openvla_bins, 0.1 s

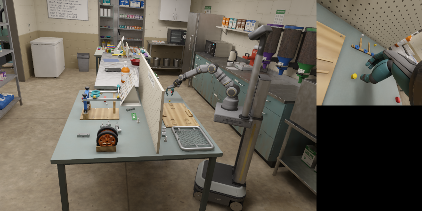R 113 -108 2260, -7 92 39, -94 -20 29, 28, tips 12 19 105, 18 60 105, 4 59 106. Base. Camera 831, 8 -92 -38

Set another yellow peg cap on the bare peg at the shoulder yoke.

128 128 128 128 128 128 88 128 128 128 128 128 128 128 128 128 128 128 128
